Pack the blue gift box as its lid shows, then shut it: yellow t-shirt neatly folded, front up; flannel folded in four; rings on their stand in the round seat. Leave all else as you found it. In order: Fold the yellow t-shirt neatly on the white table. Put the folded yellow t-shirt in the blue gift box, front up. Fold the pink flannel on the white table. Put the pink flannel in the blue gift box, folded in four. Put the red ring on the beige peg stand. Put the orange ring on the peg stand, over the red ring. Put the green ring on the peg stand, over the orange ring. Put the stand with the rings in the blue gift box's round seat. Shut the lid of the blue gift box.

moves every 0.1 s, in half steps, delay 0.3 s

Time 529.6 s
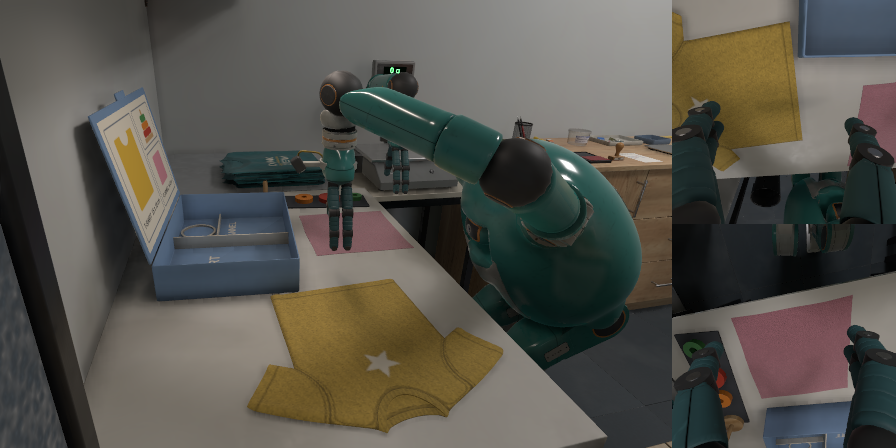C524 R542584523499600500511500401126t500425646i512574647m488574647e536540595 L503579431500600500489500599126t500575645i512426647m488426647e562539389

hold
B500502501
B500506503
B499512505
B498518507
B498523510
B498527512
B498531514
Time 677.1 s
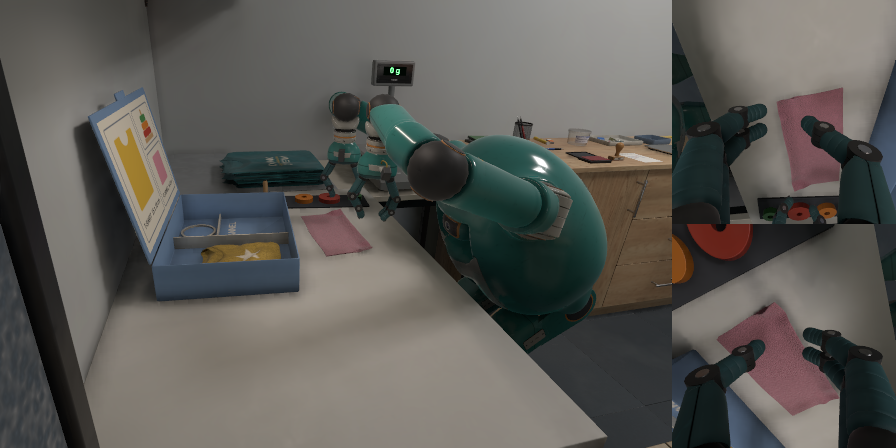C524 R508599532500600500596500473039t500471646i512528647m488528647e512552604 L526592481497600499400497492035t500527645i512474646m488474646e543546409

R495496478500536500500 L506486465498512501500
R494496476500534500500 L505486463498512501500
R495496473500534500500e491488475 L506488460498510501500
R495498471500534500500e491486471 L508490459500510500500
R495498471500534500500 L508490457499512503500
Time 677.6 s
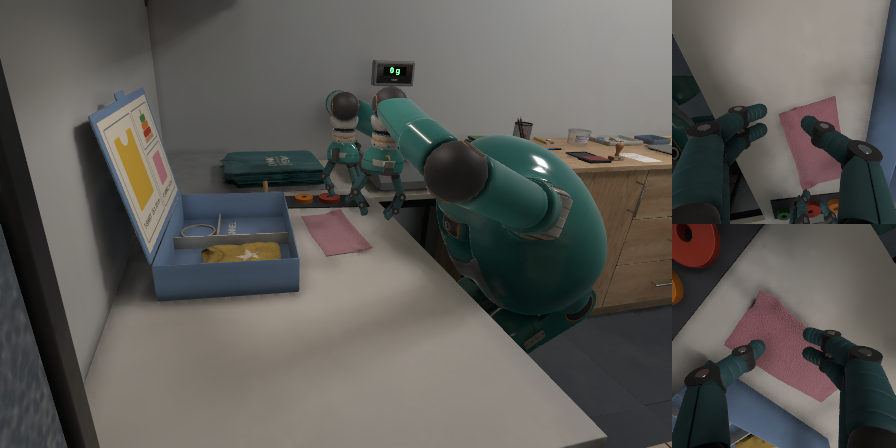C524 R507598526500600500584500446039t500471646i512528647m488528647e510551600 L527588473495600498400495502035t500527645i512474646m488474646e547544403

R495498469500534500500 L507492455499512503500
R495498469500534500500 L507494453498510501500
R494500467500534500500 L506494449498510501500
R493500465500534500500 L507496446498512501500
R494500464500532500500 L508498448498512501500
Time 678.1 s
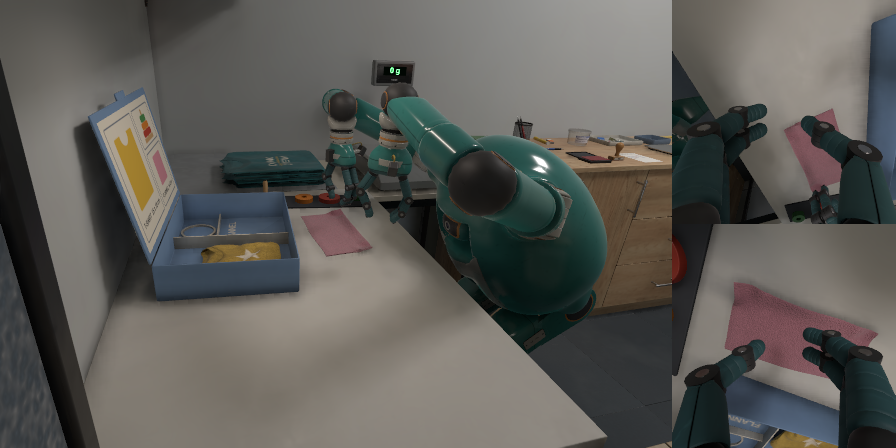C524 R506597519500600500562500422039t500471646i512528647m488528647e507549592 L529585462493600498401493513035t500527645i512474646m488474646e555546394

R495500471500526500500 L507498455498508501500
R496500480500520500500 L504498466498506501500
R497500490 L502500483
hold
R500500500500500500500
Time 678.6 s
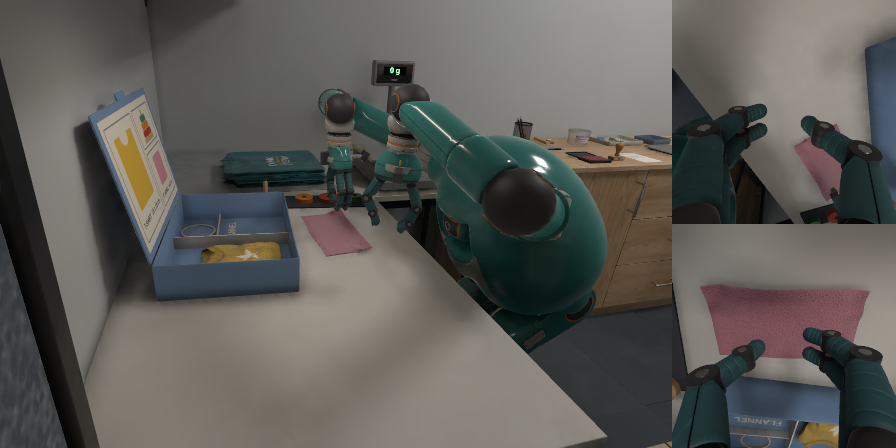C524 R504597510500600500536500407039t500471646i512528647m488528647e504547583 L531584448492600498403492522035t500527645i512474646m488474646e565549385

hold
R500502500
R500510500
R498522501e500502504
R496536502
R496544502
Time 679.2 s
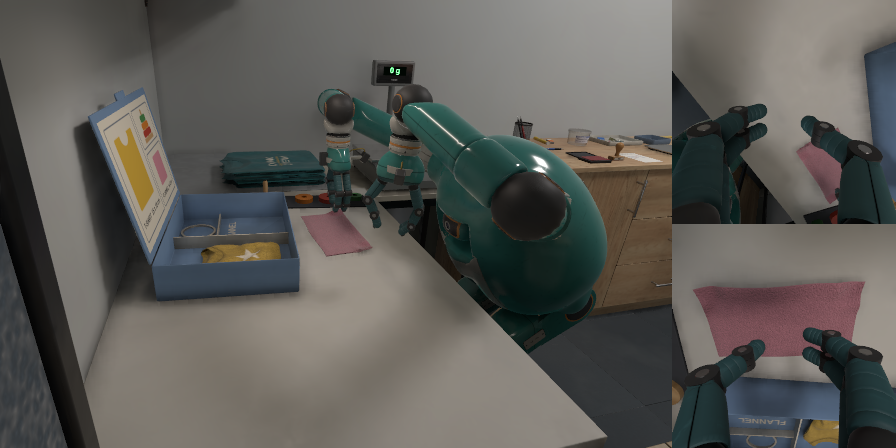C524 R504597508500600500532500405039t500471646i512528647m488528647e504547582 L531584446492600497403492524035t500527645i512474646m488474646e567549383

R495550503
R495548503
R496540500
R497528499499502503500
R500514500
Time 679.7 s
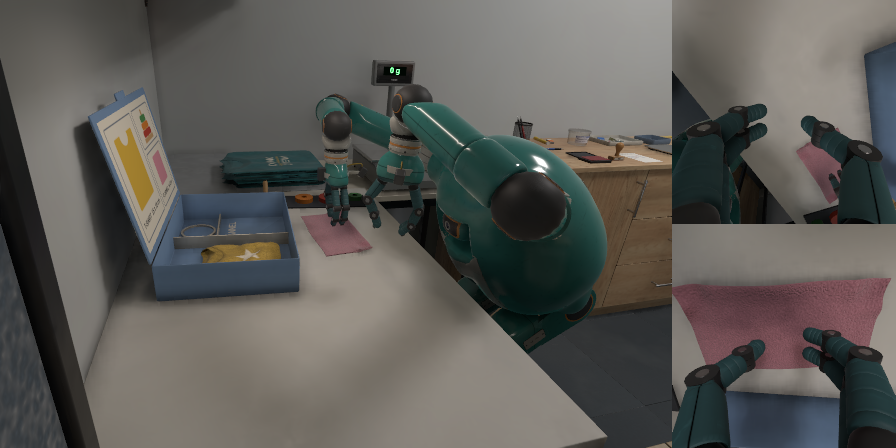C524 R503608509500600500532500405039t500471646i512528647m488528647e502551583 L531584446492600497403492524035t500527645i512474646m488474646e567549383

R501504502500500500500
hold
hold
hold
R500504500
